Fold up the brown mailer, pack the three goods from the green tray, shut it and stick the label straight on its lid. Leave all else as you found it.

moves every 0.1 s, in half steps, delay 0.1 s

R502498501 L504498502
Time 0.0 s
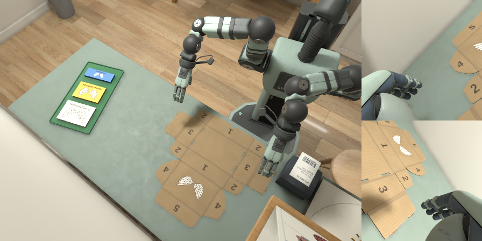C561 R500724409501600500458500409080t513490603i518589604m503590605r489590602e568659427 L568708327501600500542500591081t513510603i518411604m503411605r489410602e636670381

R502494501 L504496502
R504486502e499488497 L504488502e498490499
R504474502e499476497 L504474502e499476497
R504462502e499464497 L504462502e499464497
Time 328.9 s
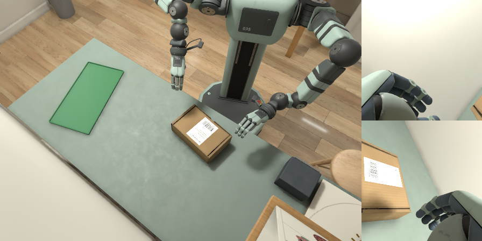C561 R496713412499600491489491401046t513510604i517568605m503569606r490569602e462650495 L552722360440562448549579537016t512475605i518447605m503447605r490447602e633662402

hold
hold
hold
hold
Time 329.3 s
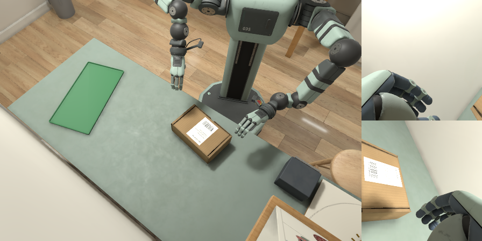C561 R495713412499600491489491401046t513510604i517568605m503569606r490569602e462650495 L552722360440562448549579537016t512475605i518447605m503447605r490447602e633662402

done
